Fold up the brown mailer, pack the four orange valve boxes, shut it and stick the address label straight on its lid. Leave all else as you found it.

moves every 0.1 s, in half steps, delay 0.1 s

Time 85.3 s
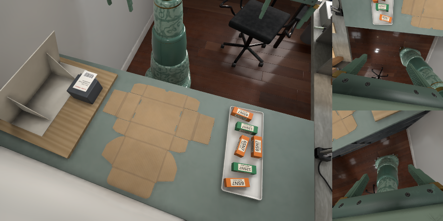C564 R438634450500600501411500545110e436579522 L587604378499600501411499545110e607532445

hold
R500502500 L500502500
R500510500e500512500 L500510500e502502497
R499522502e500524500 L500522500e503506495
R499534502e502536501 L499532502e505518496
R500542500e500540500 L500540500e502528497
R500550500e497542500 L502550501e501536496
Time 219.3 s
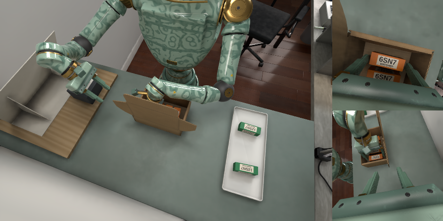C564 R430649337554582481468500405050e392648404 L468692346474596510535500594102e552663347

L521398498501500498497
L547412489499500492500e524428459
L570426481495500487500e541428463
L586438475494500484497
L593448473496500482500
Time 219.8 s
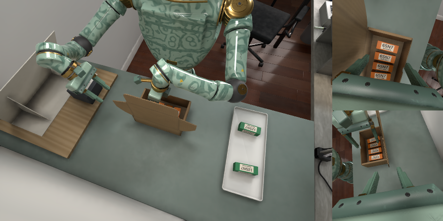C564 R430649337554582481468500405050e393648404 L479669343480598507535501594096e556645336

L595450469496500482497
L595450469494500484500e569434490
L595450469494500484497e568438497
L593452465496500485500e569442503
L585456462499500494497e571462511
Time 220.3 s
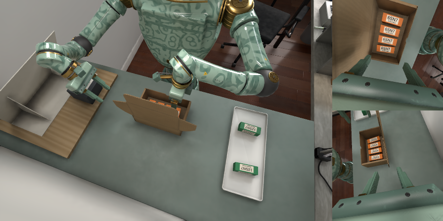C564 R430649337554582481468500405050e393648404 L504657335494600501535501594090e574627332

L574464462505500506500
L564468457509500519497
L554472455511500530500
L551476453511500533497
L546478449511500533500
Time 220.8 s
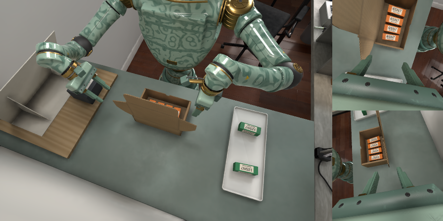C564 R430649337554582481468500405050e392648404 L521648323479597508535500594081e593625337

L532486444511502533497
L516496440513504534500e503538510
L491510433514506532497e472544495
L474522430512508528500
L476520454506506519497
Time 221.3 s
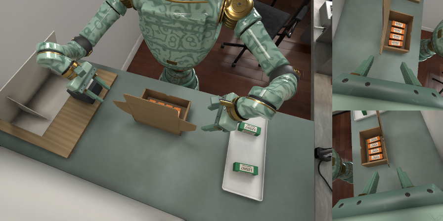C564 R430649337554582481468500405050e392648404 L525647307452585521539499592075e598634341

hold
L499500502499498502497
L499498502498498499500
L498498499498500499497
hold
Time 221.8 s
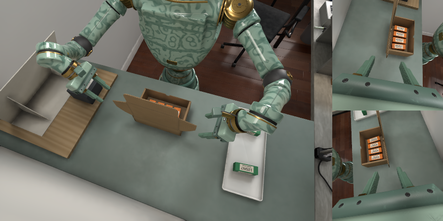C564 R430649337554582481468500405050e392648404 L523649303447582523540500592069e593637340

L500498503500500500497
hold
L500500503500500500497
L500500500
L500500500500500500497
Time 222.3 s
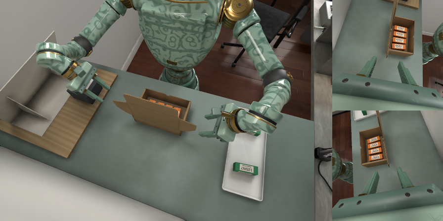C564 R430649337554582481468500405050e392648404 L523649303447582523540500592060e593637340

hold
L499498502500500500497
hold
L502500501500500500497
R500502500e505498503 L502502501e498500503
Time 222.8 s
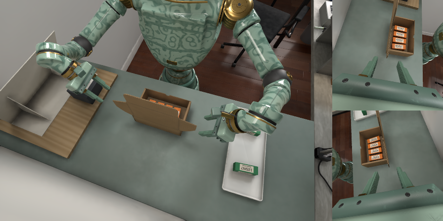C564 R430649337554582481468500405050e392648404 L523649303447582523540500592051e593637340

Re510496507 Le495494507
Re514492508 Le496490509
Re517490510 Le495488511
Re519488511 Le494484513
Re519488511 Le495484514
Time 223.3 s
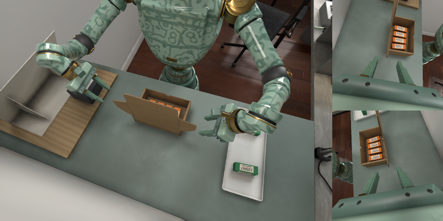C564 R430649337554582481468500405050e395647405 L523649303447582523540500592051e592635342

R500498503e517488510 L502500501e495486511
Re513490506 L500498500e496488509
R500498500 Le497490505
hold
hold
